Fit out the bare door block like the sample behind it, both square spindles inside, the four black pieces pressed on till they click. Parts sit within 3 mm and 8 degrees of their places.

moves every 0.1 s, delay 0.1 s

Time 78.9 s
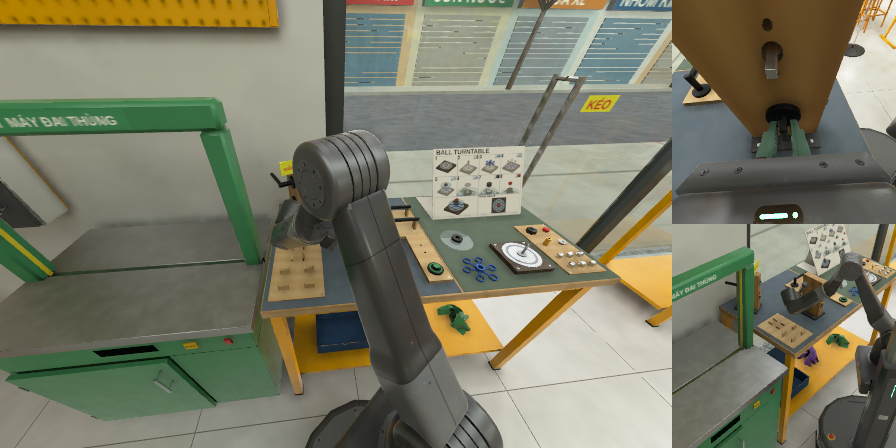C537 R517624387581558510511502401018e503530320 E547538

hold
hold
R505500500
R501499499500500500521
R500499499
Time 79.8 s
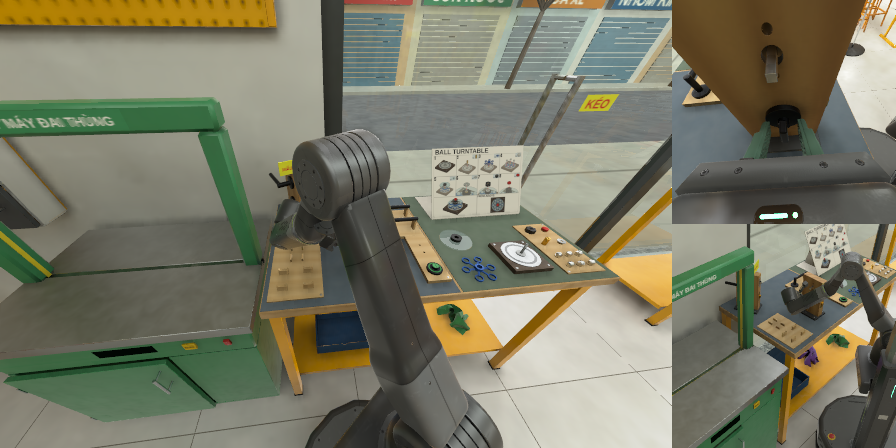C537 R516624386581558510511502401038e502530320 E547538

hold
hold
R497497499
R492493499
R485487497501500501500
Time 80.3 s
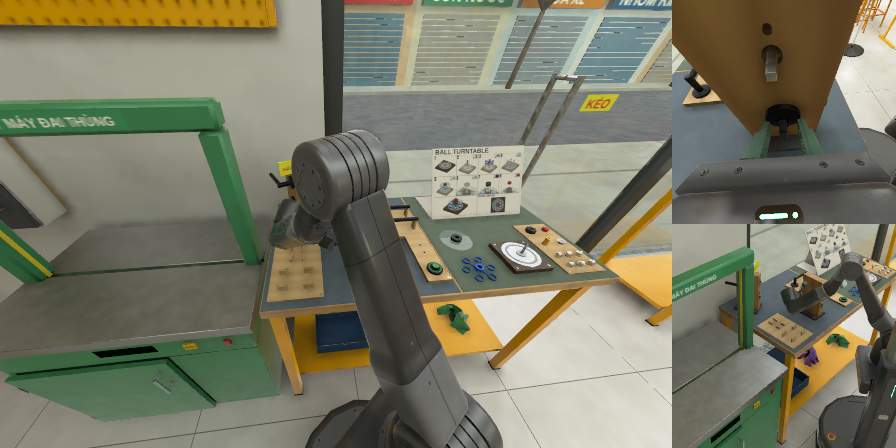C537 R514623386581558510511502401038e501530319 E547538

R481484494501500502500
R486484488501500505500
R494485483502501508500
R502486475503502512500
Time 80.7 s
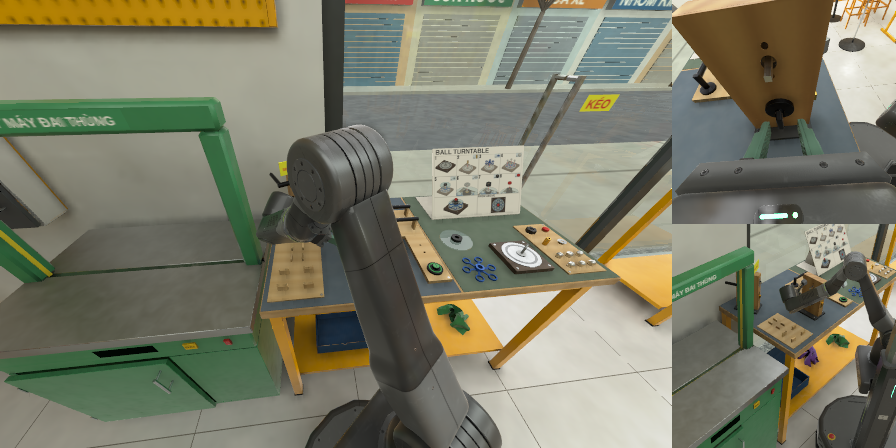C537 R508616382576563511510505401038e503525312 E547538

R507487469504503516503
R512487465505504520500
R515489462506506522500
R519493463506508523500
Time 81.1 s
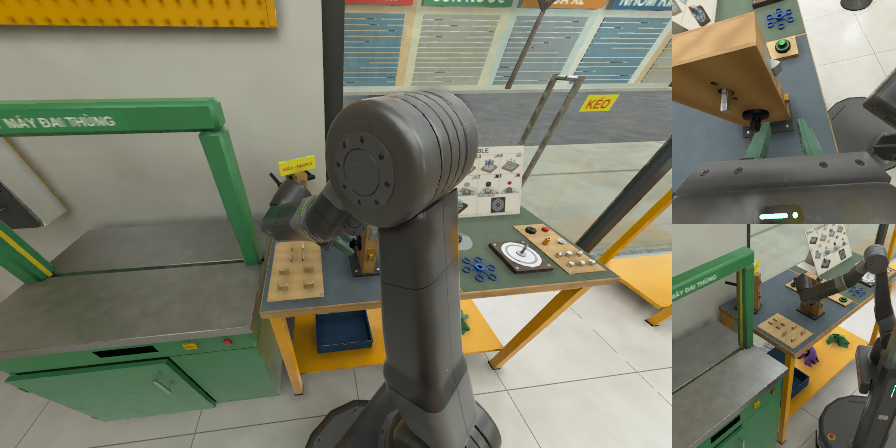C537 R513611367557581513501514401041e519513294 E547538

R523496466506510524500
R527500471506513524500
R530503476507515523500
R532505484507517522500
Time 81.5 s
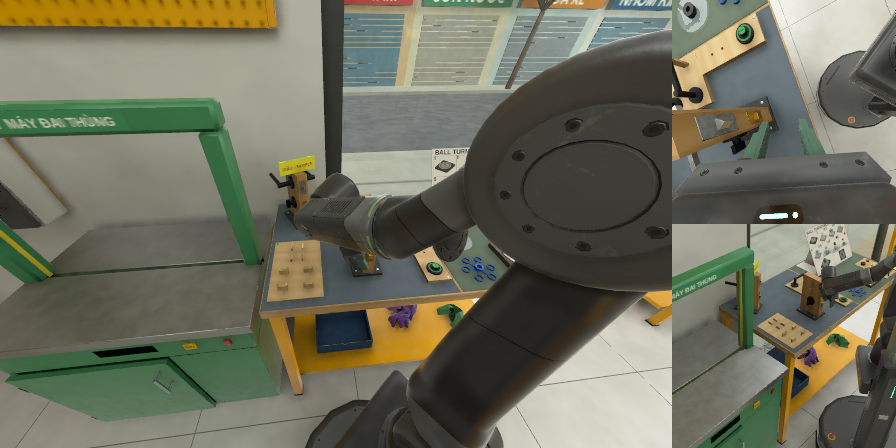C537 R523611355527595514477521405041e538508274 E547538

R535506492507519521500
R537508501507520519500
R539510507507520516500
R540511512507521514500
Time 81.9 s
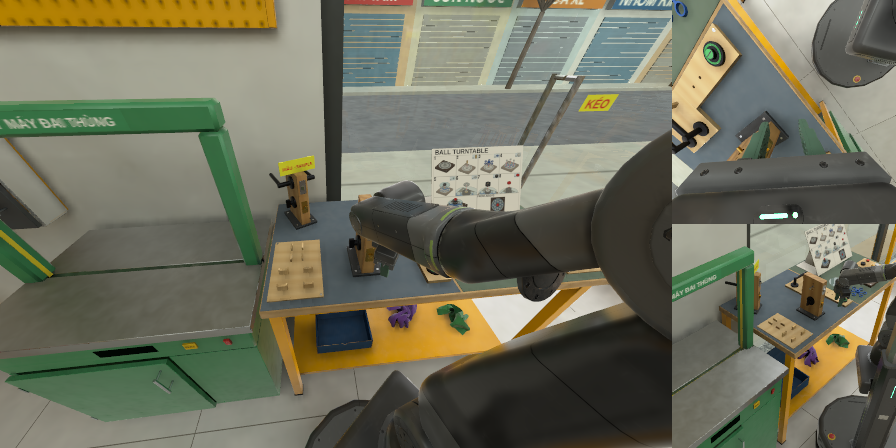C537 R539615354503598521445519419041e543508264 E547538

R541512515507521513500
R542513518508520512500
R542514519508520512500
R543516520508521511500
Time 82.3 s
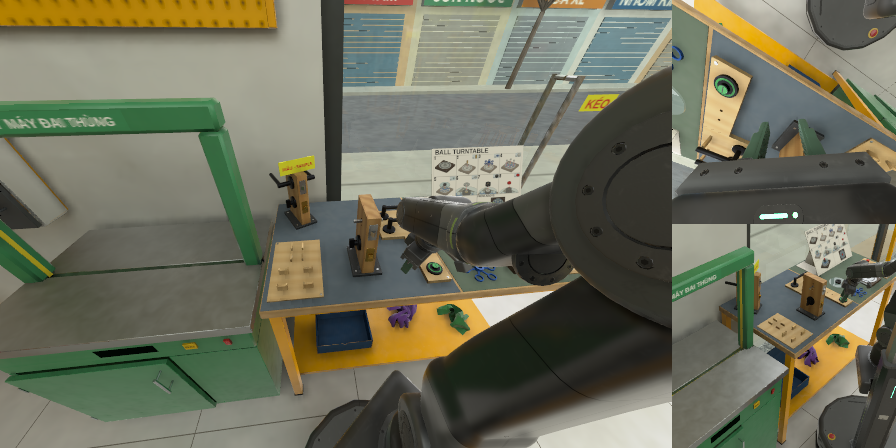C537 R557620361492594533419513443041e542508272 E547538

R543516520509521510500
R541517519510521510500
R538516517510520509500
R532514515509518507500
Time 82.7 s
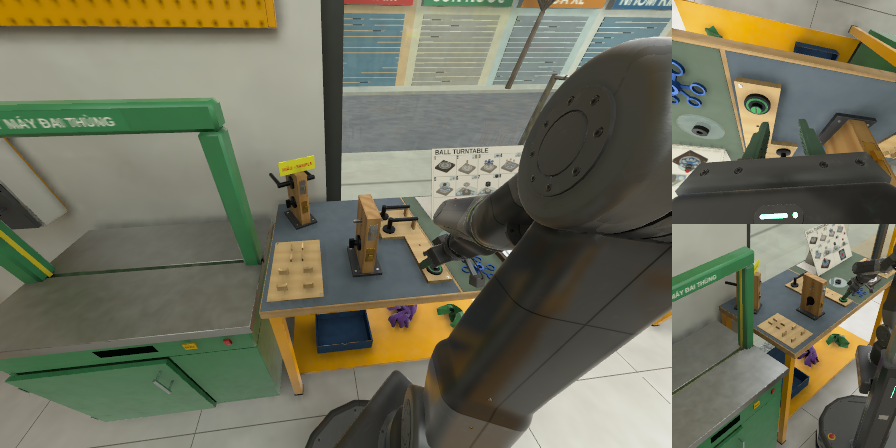C537 R575627370490587549404505472041e547509285 E547538

R524511511507515506500
R516507507505510504500
R509504504503506502500
R504502501
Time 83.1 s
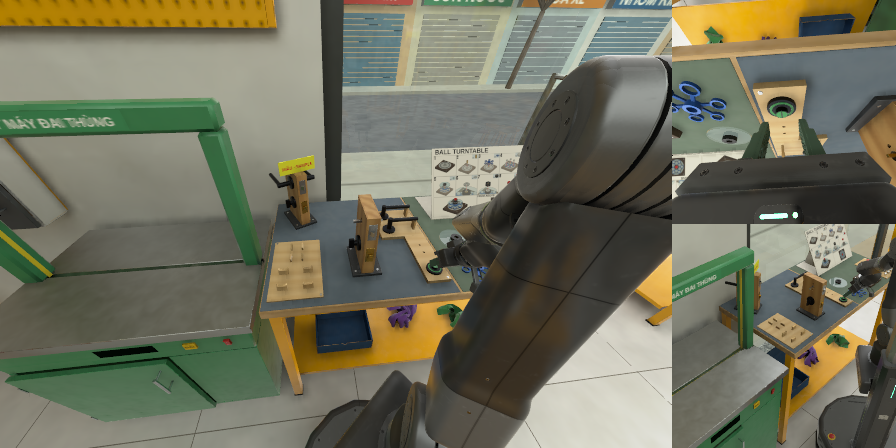C537 R582631373493582557401500489041e552511291 E547538

hold
hold
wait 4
R499500500
hold
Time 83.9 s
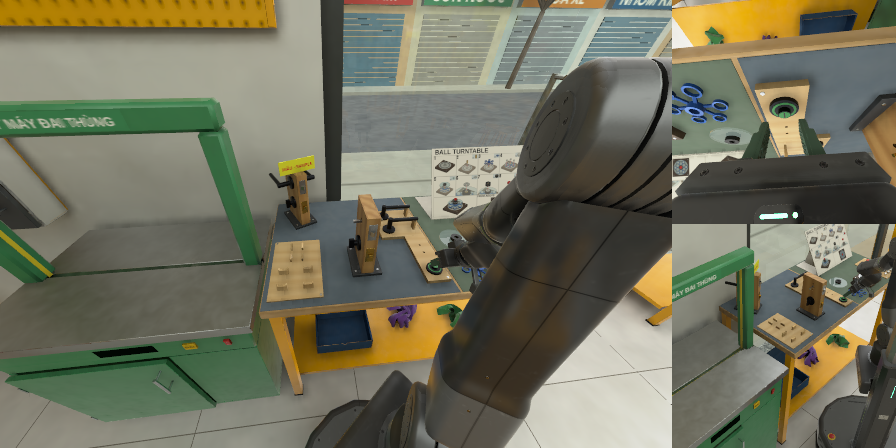C537 R583631373494582557401500489041e552511291 E547538

R499500499
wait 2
R500504503
R499510506
R499513508
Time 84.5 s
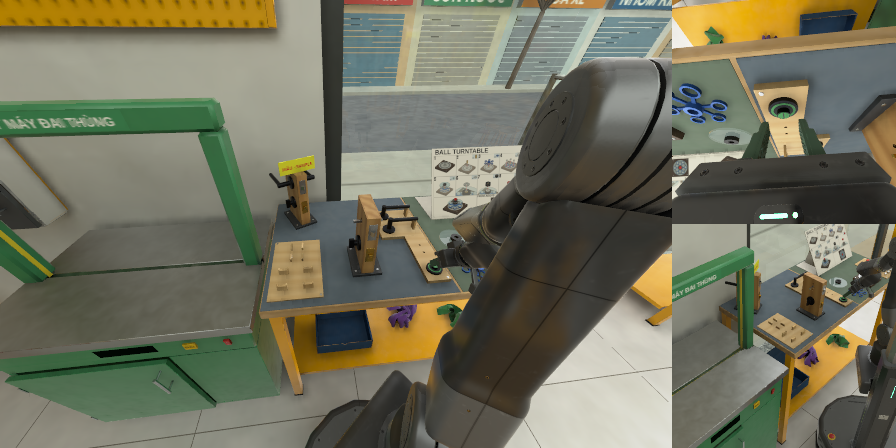C537 R582633374494582557401500489041e553511294 E547538

R499513508
R499511507
R499507505
R500503502
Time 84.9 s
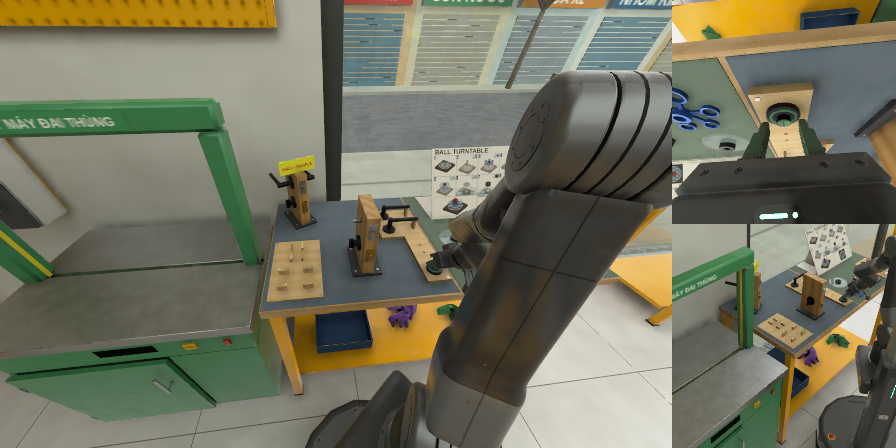C537 R582638378494582557401500489041e555513300 E547538

hold
hold
R499499499500500500460
hold
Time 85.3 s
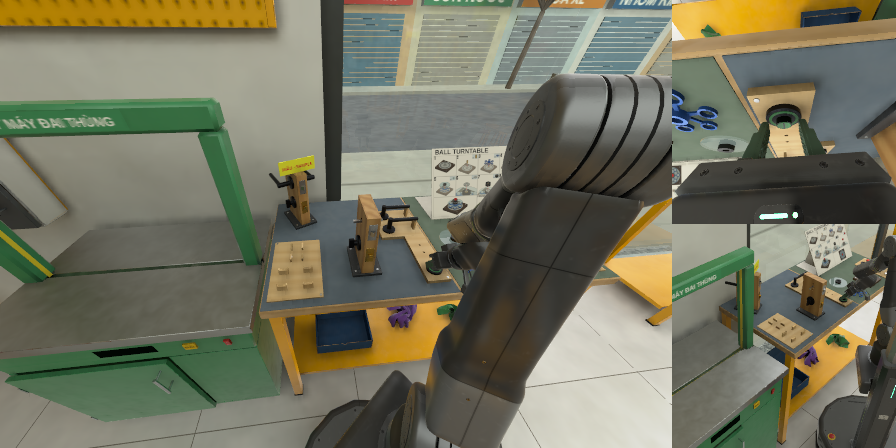C537 R582639378494582557401500489041e555513300 E547538

R500500500
hold
hold
R500499499
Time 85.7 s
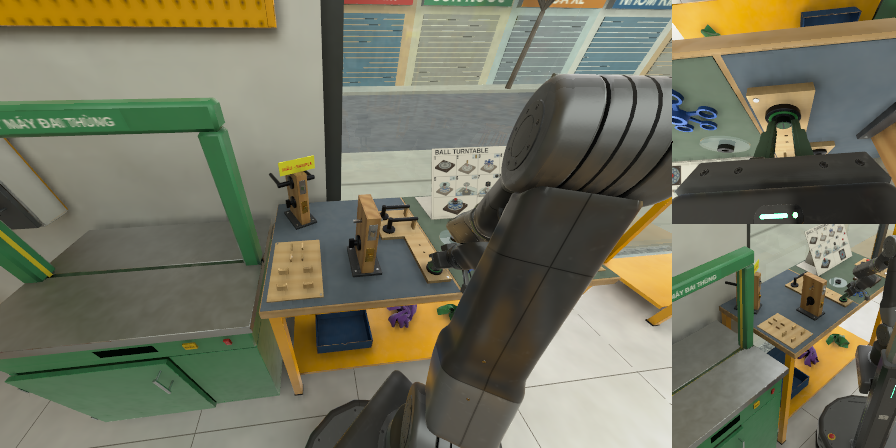C537 R582639378494582557401500489021e555513301 E547538

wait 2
R500495499
R500489499
R500483499
R499481499
